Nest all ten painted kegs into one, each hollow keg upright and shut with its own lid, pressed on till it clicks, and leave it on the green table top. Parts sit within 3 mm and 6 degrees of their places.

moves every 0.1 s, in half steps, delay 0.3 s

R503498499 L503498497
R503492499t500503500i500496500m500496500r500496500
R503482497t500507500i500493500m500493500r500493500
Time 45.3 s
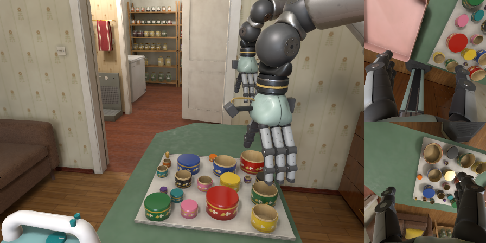C521 R562559482500600499516499401126t500425645i523574647m500574647r477574647e636466486 L544564365500600500484500599126t500576645i523426647m500426647r477426647e601478315

R503480497t500510500i500490500m500490500r500490500
Rt500510500i500490500m500490500r500490500
Rt500509499i500490499m500490499r500490499
Rt500507499i500490499m500490499r500490499
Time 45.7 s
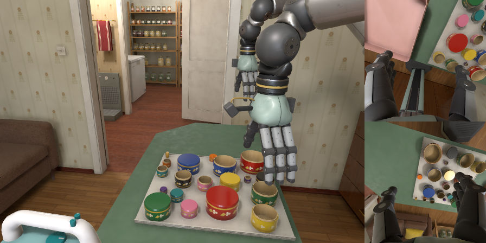C521 R562557482500600499516499401124t500428645i523569647m500569647r477569647e636465486 L544564365501600500484500599126t500576645i523426647m500426647r477426647e601478315

Rt500506500i500489500m500489500r500489500
Rt500506500i500489500m500489500r500489500
Rt500508500i500489500m500489500r500489500
R506496496t500509500i500489500m500489500r500489500
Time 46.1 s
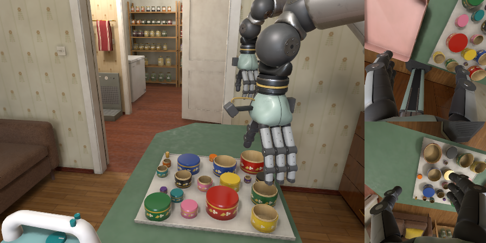C521 R562556482500600499516499401097t500440645i523555646m500555646r477555646e637465486 L544564365501600500484500599126t500576645i523426647m500426647r477426647e601478315

Rt500509500i500488500m500488500r500488500
R505496498t500509500i500488500m500488500r500488500
Rt500510500i500488500m500488500r500488500
Rt500510500i500488500m500488500r500488500
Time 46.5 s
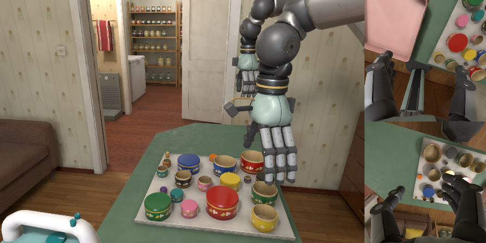C521 R563556482500600499516499401077t500447645i523542647m500542647r477542647e637464486 L544564365501600500484500599126t500576645i523426647m500426647r477426647e601478315

Rt500510500i500495500m500495500r500495500
Rt500510500i500495500m500495500r500495500
Rt500511500i500497500m500497500r500497500
R503492497t500512499 L503494499
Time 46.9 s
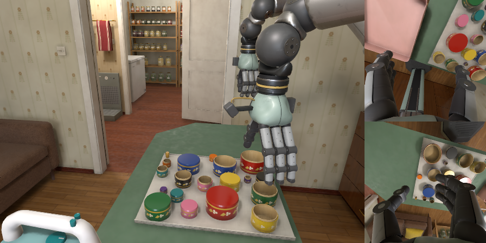C521 R563556482500600499516499401056t500456645i523530647m500530647r477530647e637464486 L544564365501600500484500599126t500576645i523426647m500426647r477426647e601478315

R503480497t500503499e494484500 L503482499e500486506
R503466499t500508498i500495499m500495499r500495499e494468500 L503468497e499470504
R503456499t500502500i500499500m500499500r500499500e494458500 L505454498e499460504
R503448497t500501500e495454496 L505448498e501458507
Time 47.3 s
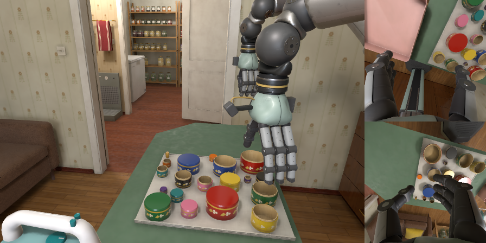C521 R563555482500600499516499401038t500469645i523525647m500525647r477525647e637464485 L544563365501600500484500599126t500576645i523426647m500426647r477426647e601477315

R503446497t500506499i500498500m500498500r500498500e495454496 L503448499e501458509
R503450497t500500501i500501500m500501500r500501500e494456498 L503452497e501458509
R503456499t500501500e494460500 L503456497e500460506
R503456499t500500501e494458498 L503456499e500462506
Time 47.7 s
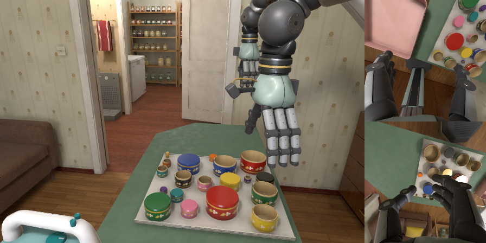C521 R563545482500600499516499401033t500472644i523523646m500523646r477523646e637456485 L545553365500600500484500599126t500576645i523426647m500426647r477426647e601469315

R503456497e494458498 L503456499e498462506
R503456497e494458498 L503456497e500462506
R503460497e494462500 L503460497e498464506
R503456497e494460500 L503456497e500462506
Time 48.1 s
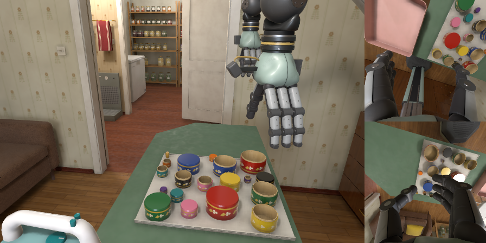C521 R563535482500600499516499401032t500474645i523523646m500523646r477523646e637446485 L544544366501600500484500599126t500576645i523426647m500426647r477426647e602459315

R503456497e494460500 L503458497e500462506
R503462499e494462500 L503464497e498466506
R504474500e492468503 L505474498e494472504
R504488500 L504486500
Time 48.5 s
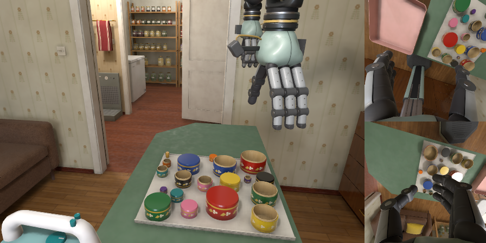C521 R563528482500600499516499401032t500474645i523523646m500523646r477523646e637437485 L544536365501600500484500599126t500576645i523426647m500426647r477426647e601450315

R503496499 L503496499
hold
hold
hold
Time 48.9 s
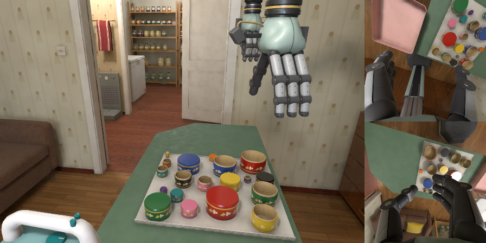C521 R563522482500600499516499401032t500474645i523523646m500523646r477523646e637431486 L545530365500600500484500599126t500576645i523426647m500426647r477426647e601444315

hold
B499496507
R503496497 B499489519
B498480535
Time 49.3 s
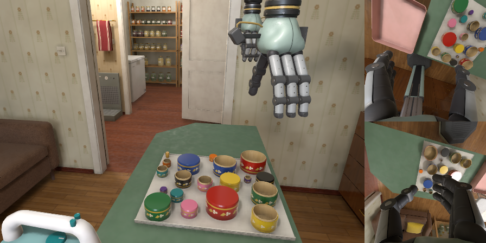C521 R563522482500600499516499401032t500474645i523523646m500523646r477523646e637431486 L544530365501600500484500599126t500576645i523426647m500426647r477426647e601444315

B497473548
B497467558
B497462566
B497459572
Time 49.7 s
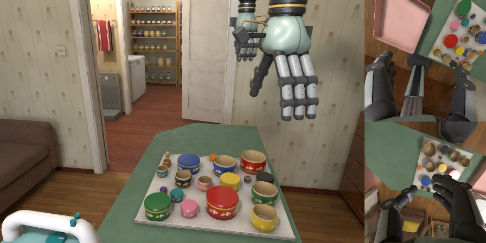C521 R554522478500600499523499403032t500474645i523523646m500523646r477523646e630431487 L545530360500600500477500597126t500576645i523426647m500426647r477426647e604444315

B497459572
B498460571
B498464566
B497468558
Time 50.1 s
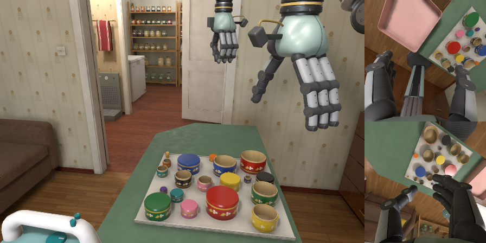C521 R532522467500600499542499409032t500474645i523523646m500523646r477523646e606431490 L546530350500600500458500591126t500576645i523426647m500426647r477426647e613444316

B497474547
B498481533
B499490518
hold
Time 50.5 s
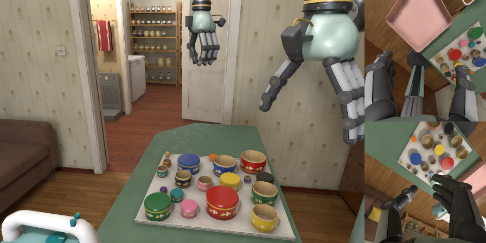C521 R514522451501600499559499419032t500474645i523523646m500523646r477523646e581431488 L550531339501600501441500581126t500576645i523426647m500426647r477426647e623444319

hold
hold
hold
hold
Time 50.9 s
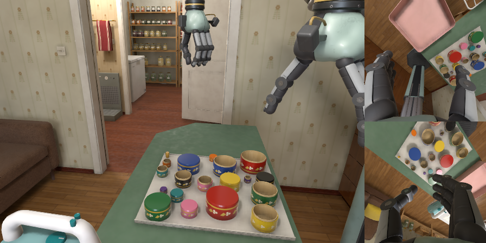C521 R510522447501600499562499422032t500474645i523523646m500523646r477523646e573431486 L551530337500600501437500578126t500576645i523426647m500426647r477426647e626444320

hold
hold
hold
hold
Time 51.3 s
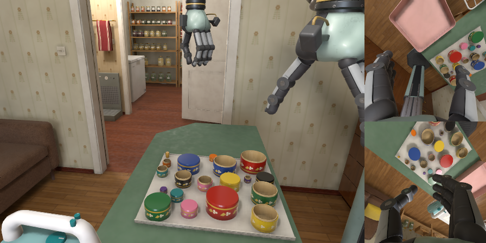C521 R510522447501600499562499422032t500474645i523523646m500523646r477523646e573431486 L552530336500600501437500578126t500576645i523426647m500426647r477426647e626444320

hold
R503498503
R498500510497500501500
R493504519496500500500
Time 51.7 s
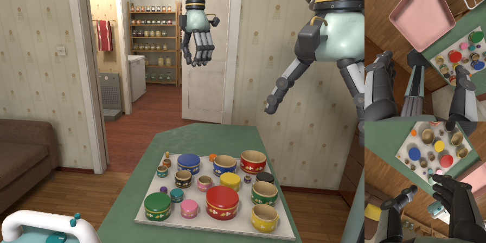C521 R510522447501600499562499422032t500474645i523523646m500523646r477523646e573431487 L552530336500600500437500578126t500576645i523426647m500426647r477426647e626444320

R490506530495500502500
R486510540492500503500
R482514551490498503500
R481520559490498503500
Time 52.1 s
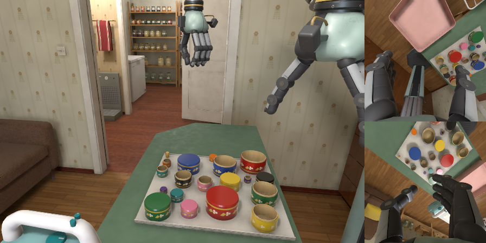C521 R509523450500600497562498422032t500474645i523523646m500523646r477523646e573432488 L551530336500600501437500578126t500576645i523426647m500426647r477426647e626444320

R480530567490498504500e502540538
R481542574488496504500e500552543
R484552578488494504500e498556542
R486562578490492504500e498560538
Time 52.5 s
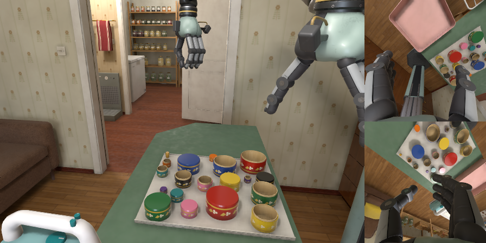C521 R504527461498599490563493423032t500474645i523524646m500524646r477523646e575437494 L552530336500600501438500578126t500576645i523426647m500426647r477426647e626444320

R490576578490490504500e495566535
R496588574491488505500e494572532
R499596566491486505500e489578528
R505606558494482504500e484580519
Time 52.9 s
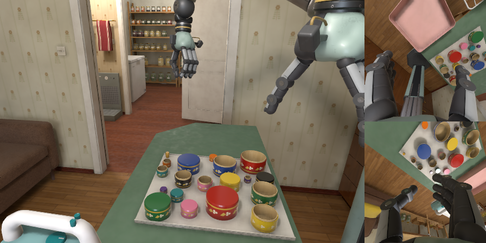C521 R500540477497598480568488427032t500474645i523524646m500523646r477523646e576448504 L552530337500600501438500578126t500576645i523426647m500426647r477426647e626444320

R507612548497478503500e480580512
R509612536499474504500e477578504
R511612526500470504500e474578496
R510608519505468504500e470576490
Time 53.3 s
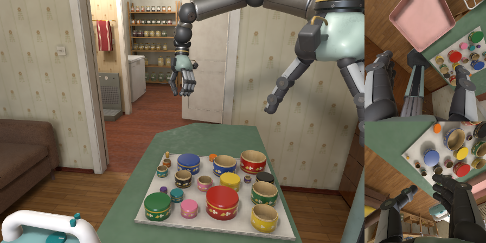C521 R499563491497596474576485437032t500474645i523524646m500523646r477523646e575464510 L552530336500600501437500578126t500576645i523426647m500426647r477426647e626444320

R506600511507466505500e465570480
R503592508507462505500e462564472
R499578504509460506500
R494568504510460506500
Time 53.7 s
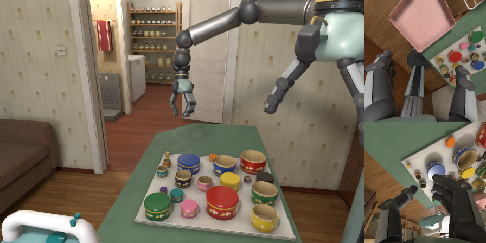C521 R500587496501597474589488456032t500474645i523524646m500524646r477523646e570480510 L551530336500600501437500578126t500576645i523426647m500426647r477426647e626444320

R486554503512460507500e464540462
R482540501513462505500e461532457
R474526500512462507500e466524456
R473518502512464507500e467522459
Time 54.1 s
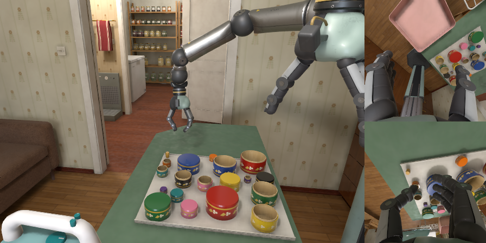C521 R499602497504598480598492481032t500474645i523524646m500524646r477523646e562492504 L551530336500600501437500578126t500576645i523426647m500426647r477426647e626444320

R474510505513468505500e470514458
R473502502512472507500
R475496503510478506500
R483496504509482504500
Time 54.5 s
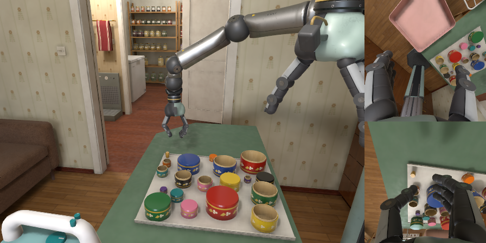C521 R492610498504600491599497512032t500474645i523524646m500524646r477524646e556497496 L551530336500600500437500578126t500576645i523426647m500426647r477426647e626444320

R487494501507486503500
R493494501
R498496499501496503500
hold
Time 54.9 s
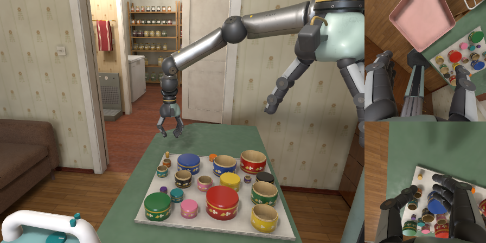C521 R487610499501600499596499528032t500474645i523524646m500524646r477524646e552498491 L552530336500600501437500578126t500576645i523426647m500426647r477426647e626444320

hold
hold
R502502494
R500510489
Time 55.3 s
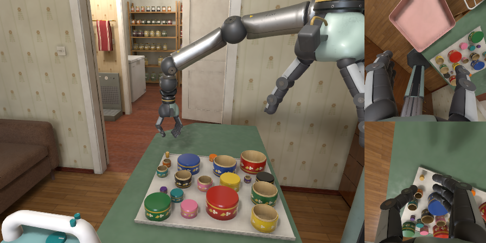C521 R486610499500600500595500531032t500474645i523524646m500524646r477524646e551498490 L552530336500600501437500578126t500576645i523426647m500426647r477426647e626444320

R496524483
R494536483
R494542483
R496544488
R500544494
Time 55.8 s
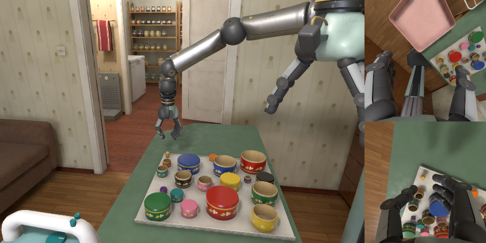C521 R485612498500600500595500531032t500474645i523524646m500524646r477524646e550500488 L552530336500600501437500578126t500576645i523426647m500426647r477426647e626444320

R505542498
R504540500e497548460
R504538500t500502500i500499500m500499500r500499500e498554456
R503526497502500501500i500499500m500499500r500499500e502546462
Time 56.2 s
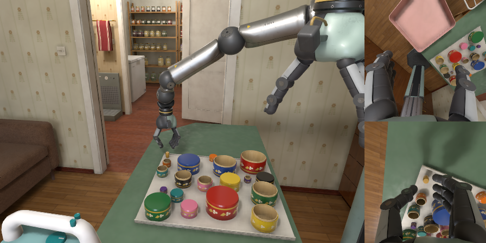C521 R483622495500600499595500531032t500474645i523524646m500524646r477524646e547508480 L551530336500600501438500578126t500576645i523426647m500426647r477426647e626444320

R504512500t500505499i500498500m500498500r500498500e503528477
R504504500t500503500i500498500m500498500r500498500e501516486
Rt500503499i500499500m500499500r500499500e501510492
Rt500504499i500498500m500498500r500498500
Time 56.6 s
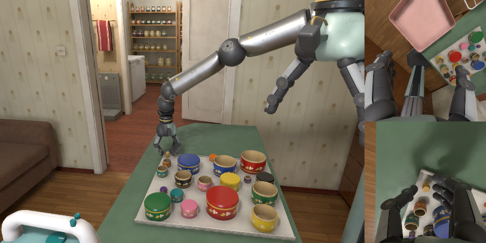C521 R483631495500600500595500531031t500475645i523523646m500523646r477523646e547518473 L552530336500600500437500578126t500576645i523426647m500426647r477426647e626444320

R507494499t500502500i500498500m500498500r500498500
Rt500504500i500494500m500494500r500494500
Ri500496500m500496500r500496500
Rt500504500i500496500m500496500r500496500
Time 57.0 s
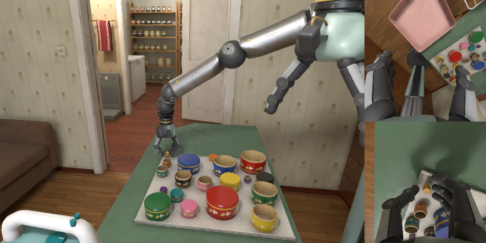C521 R483633495500600500595500531025t500478645i523522646m500522646r477522646e547519472 L552530336500600501437500578126t500576645i523426647m500426647r477426647e626444320

Rt500504500i500496500m500496500r500496500
Ri500496500m500496500r500496500
Rt500499500i500499500m500499500r500499500
Rt500502499m500498499
